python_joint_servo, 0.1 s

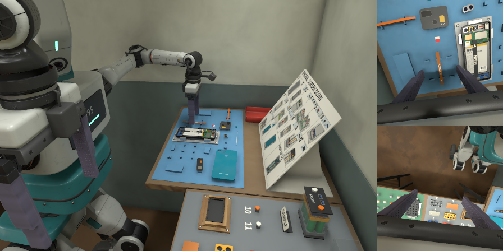R joints 10 134 22 108 -37 101 -152, 292 -330 285, 0 0 -100, 0 100 0, 128. L joints 129 82 -124 108 -83 93 21, 384 435 39, 0 0 -100, -7 -100 0, 92. Torso joints 246. Base. Camera 522 -582 568, -14 86 -49, 99 14 -3
right.servo_j([0.174, 2.343, 0.381, 1.881, -0.646, 1.765, -2.646])
right.gripper.move(0.128)
left.servo_j([2.251, 1.423, -2.160, 1.891, -1.455, 1.624, 0.374])
left.gripper.move(0.092)
torso.move(0.246)
base.move(0.000, 0.000, 0.000)

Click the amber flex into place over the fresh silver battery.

left.servo_j([2.252, 1.424, -2.160, 1.893, -1.457, 1.624, 0.378])
left.gripper.move(0.089)
